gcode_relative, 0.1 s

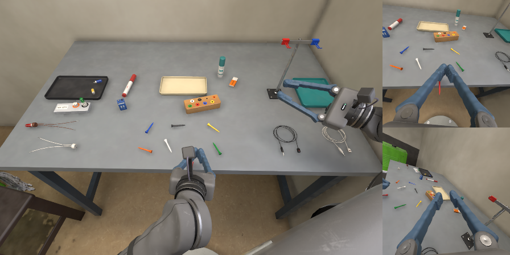R 385 -451 207, 86 50 -7, 45 -69 57, 20. L 366 -173 76, 73 -45 -51, -54 -84 -3, 0. Camera 107 -38 588, 55 -25 -80, -41 -91 0

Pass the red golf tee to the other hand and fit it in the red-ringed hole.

T2 G91 G1 X-2.9 Y2.8 Z-2.8 A0.1 B0.8 C0.7 S0.0
